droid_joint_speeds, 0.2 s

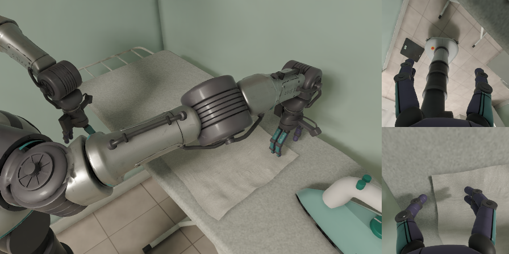R joints 115 51 24 43 -44 -73 -172, 364 -471 915, 0 -1 -100, -84 54 -1, 54, tips 0 -33 96, 8 32 97, -8 33 97. L joints 117 3 69 114 109 63 11, 224 -29 927, 0 0 -100, 0 -100 0, 83, tips 0 50 96, 8 -49 97, -8 -49 97. Torso joints 308. Camera -152 -463 1404, 69 30 -66, 35 -94 -6

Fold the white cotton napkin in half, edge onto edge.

[-0.25, 0.00, 0.05, -0.02, 0.09, 0.18, 0.01, 0.50, 0.000, 0.004, 0.000, 0.000, -0.028, 0.000, 0.000, -0.023, 0.000, 0.00, 0.00, 0.00, 0.00, 0.00, 0.00, 0.00, 0.00, 0.000, 0.000, 0.000, 0.000, 0.000, 0.000, 0.000, 0.000, 0.000, 0.000]
